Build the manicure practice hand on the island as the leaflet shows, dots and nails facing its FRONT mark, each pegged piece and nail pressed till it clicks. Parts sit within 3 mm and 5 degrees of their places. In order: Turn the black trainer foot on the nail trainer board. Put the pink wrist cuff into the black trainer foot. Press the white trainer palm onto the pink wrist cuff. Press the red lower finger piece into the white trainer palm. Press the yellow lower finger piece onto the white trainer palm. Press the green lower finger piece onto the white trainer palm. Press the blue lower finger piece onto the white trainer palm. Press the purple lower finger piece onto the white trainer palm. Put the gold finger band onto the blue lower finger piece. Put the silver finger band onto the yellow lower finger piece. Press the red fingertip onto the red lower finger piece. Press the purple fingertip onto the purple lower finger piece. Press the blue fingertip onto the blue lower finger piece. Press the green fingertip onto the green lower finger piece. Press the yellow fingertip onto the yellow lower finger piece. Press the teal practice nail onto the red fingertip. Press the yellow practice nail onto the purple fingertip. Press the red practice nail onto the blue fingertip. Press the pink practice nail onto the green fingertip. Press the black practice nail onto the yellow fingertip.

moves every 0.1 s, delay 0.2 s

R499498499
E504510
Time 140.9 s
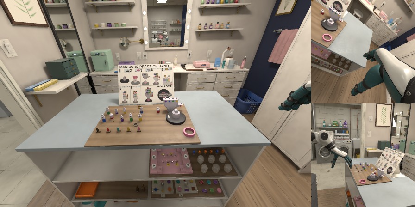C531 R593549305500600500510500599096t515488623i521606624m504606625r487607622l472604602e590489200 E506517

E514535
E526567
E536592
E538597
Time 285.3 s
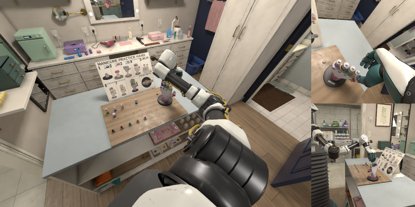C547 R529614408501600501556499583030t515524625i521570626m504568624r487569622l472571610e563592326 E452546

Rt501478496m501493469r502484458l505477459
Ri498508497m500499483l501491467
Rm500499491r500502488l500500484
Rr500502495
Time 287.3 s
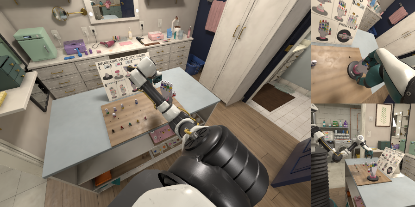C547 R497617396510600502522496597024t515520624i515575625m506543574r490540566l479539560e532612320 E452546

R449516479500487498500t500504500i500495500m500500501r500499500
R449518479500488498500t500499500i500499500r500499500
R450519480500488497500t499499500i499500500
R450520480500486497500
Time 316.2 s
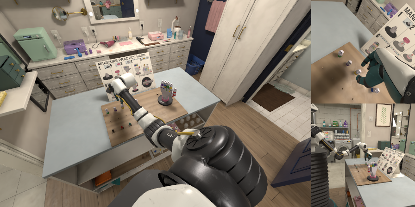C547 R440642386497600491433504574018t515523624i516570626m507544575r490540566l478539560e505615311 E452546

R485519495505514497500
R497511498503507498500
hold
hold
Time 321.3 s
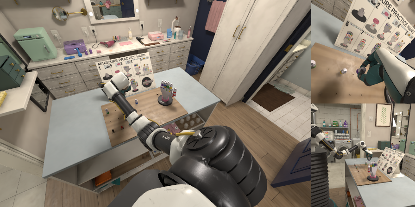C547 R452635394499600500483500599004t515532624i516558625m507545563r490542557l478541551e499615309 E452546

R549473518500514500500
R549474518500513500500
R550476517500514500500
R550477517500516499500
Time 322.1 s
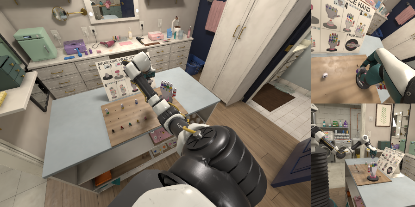C547 R493615410500600500528500596004t516532624i516558625m507545563r489542556l478541551e523605327 E452546

R547494517501518499500
R536502512501516500500
R520510506500511500500
R507511501500506500500
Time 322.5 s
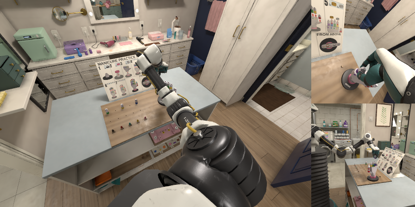C547 R512611417500600500551500586004t516532624i516558625m507545563r489542556l478541551e532599331 E452546

R501506499
hold
hold
hold
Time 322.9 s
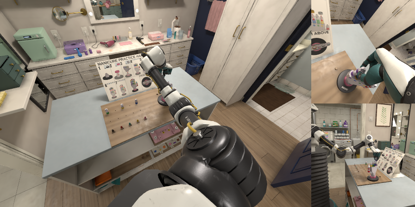C547 R515615418500600500557500582004t516532624i516558625m507545563r489542556l478541551e532600330 E452546

hold
hold
hold
R499498498
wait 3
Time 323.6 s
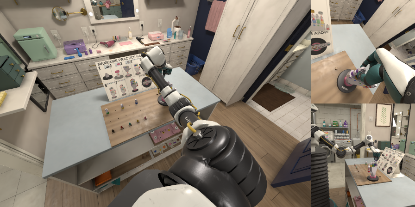C547 R515615418500600500557500582004t516532624i516558625m507545563r489542556l478541551e532600330 E452546

R501500497
R503502497501499500500
R503503498
R501503499
hold
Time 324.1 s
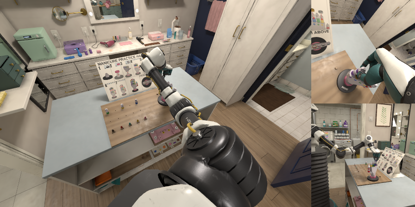C547 R516616418500600501557499583004t516532624i516558625m507545563r489542556l478541551e534601330 E452546

R499500498
hold
hold
R500502498
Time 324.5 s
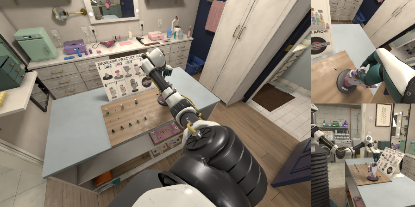C547 R516617418500600501557499582004t516532624i516558625m507545563r489542556l478541551e533601330 E452546

R500504498t502527489r500501500
R500507498
R499509498
R499511497
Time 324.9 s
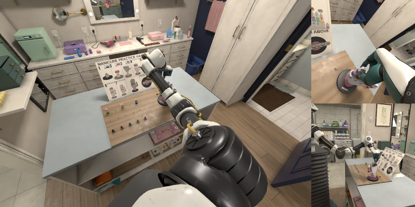C547 R516618418500600501556499583004t515532624i516558625m507545563r490543556l478541551e534601329 E452546

R499512497
hold
R499508498
R499508497499500500500
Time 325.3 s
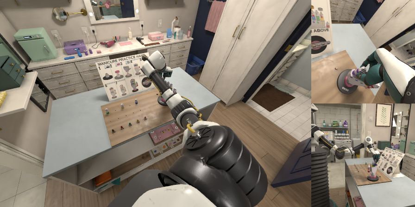C547 R516620419500600502556498583004t515533623i516558625m507545563r490543556l478541551e534602329 E452546

hold
hold
R499501498
R499495498
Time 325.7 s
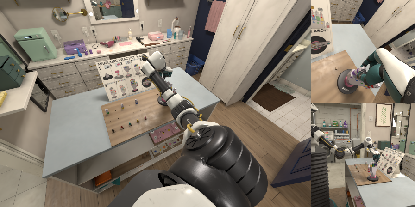C547 R516620419500600502557498582003t515533623i516558625m507545563r490543556l478541551e535602329 E452546

R499495499
hold
hold
Rt503521493i504478491
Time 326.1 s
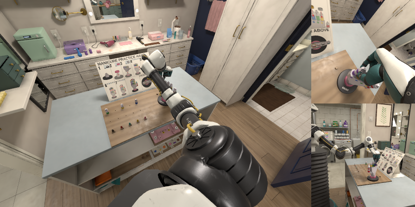C547 R516619418500600501557499582004t515533624i516558625m507545563r490543556l478541551e534602329 E452546

Rt501507498i501492498
Rt500499500i500501500
Rt500497500i500502500
Rt500495500i500504499
Rt500492500i499508499m500498503r500498503l500499501
Rt500495500i499509499m500499503r500499503l501498505
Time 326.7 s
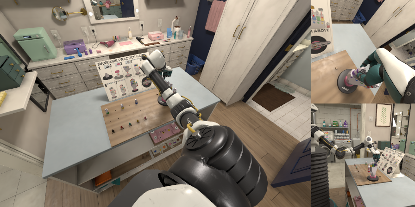C547 R516619418500600501556499583009t515529624i516562626m507545563r490543556l478541551e534602329 E452546

Rt500498500i499505500m500499507r500498507l500499504
R501497498i500501500m499500506r500500504l500499503
R500492498m499500506r500500504l500500502
R500485498m500500502r500500502
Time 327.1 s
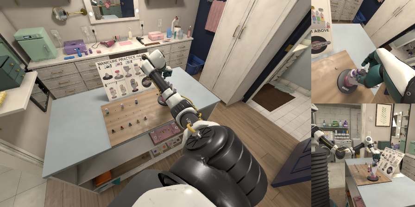C547 R516619418500600501556499583017t515525624i515570625m507544568r490541562l478540555e534602329 E452546

R498474498500495500500m500500502r500500502l501500502
R494470497500490500500m500500502r500500502
R480479493500482500500l501500502
R465496488500475500500m500500502r500499501
